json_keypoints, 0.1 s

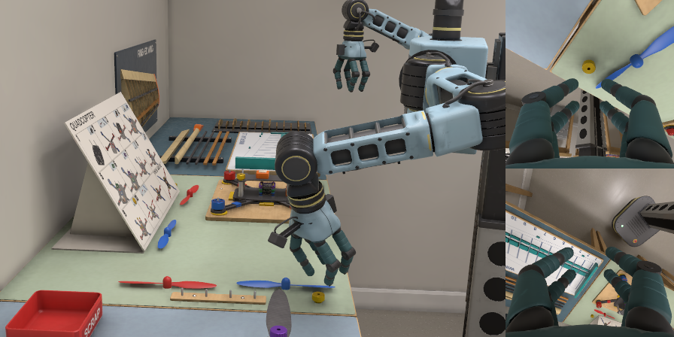R 325 -422 255, 0 0 -100, -70 71 0, 42, tips 19 -29 131, 19 29 131, -19 29 131, -19 -29 131. L 200 500 58, -20 -30 -93, 83 -56 0, 30, tips 18 23 131, 19 -23 131, -19 -23 131, -19 23 131. Base. Camera 9 1534 509, 29 -92 -26, -95 -31 2
{"right": {"points": [324.9, -422.2, 374.6, 347.0, -444.4, 254.7, 303.5, -400.3, 254.5], "thumb": [18.6, -29.2, 130.6], "index": [18.6, 29.0, 131.4], "middle": [-18.6, 29.0, 131.4], "ring": [-18.6, -28.9, 131.4]}, "left": {"points": [223.8, 535.7, 170.4, 220.5, 485.9, 58.5, 179.4, 513.6, 58.4], "thumb": [18.5, 22.8, 130.7], "index": [18.6, -22.9, 130.6], "middle": [-18.6, -23.2, 131.2], "ring": [-18.6, 22.9, 131.0]}, "base": [0.0, 0.0, 0.000]}

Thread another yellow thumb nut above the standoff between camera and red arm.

{"right": {"points": [324.7, -422.3, 374.7, 346.8, -444.3, 254.8, 303.2, -400.2, 254.7], "thumb": [18.6, -29.9, 131.2], "index": [18.6, 29.3, 131.4], "middle": [-18.6, 29.3, 131.4], "ring": [-18.6, -29.3, 131.4]}, "left": {"points": [223.3, 536.5, 151.1, 219.4, 487.0, 39.0, 178.0, 514.5, 39.3], "thumb": [18.4, 22.8, 130.7], "index": [18.6, -23.1, 130.7], "middle": [-18.6, -23.2, 131.1], "ring": [-18.6, 22.5, 131.1]}, "base": [-0.1, 0.0, 0.000]}
